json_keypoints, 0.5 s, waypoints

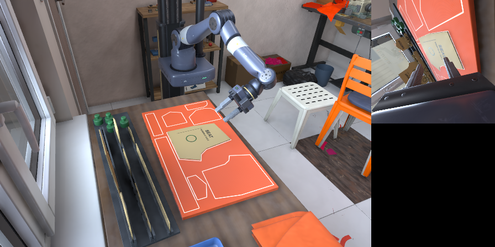R 678 -65 835, -1 -82 -57, 13 56 -82, 54. Base. Camera 1431 -516 1450, -74 29 -61, 36 93 0
{"arm": {"points": [679.7, 33.6, 902.6, 673.4, -86.1, 864.9, 683.1, -44.6, 804.4]}, "base": [0.0, 0.0, 0.000]}

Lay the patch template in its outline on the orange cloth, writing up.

{"arm": {"points": [638.8, -99.1, 930.8, 599.8, -226.7, 907.1, 678.5, -173.3, 824.5]}, "base": [0.0, -0.1, 0.000]}
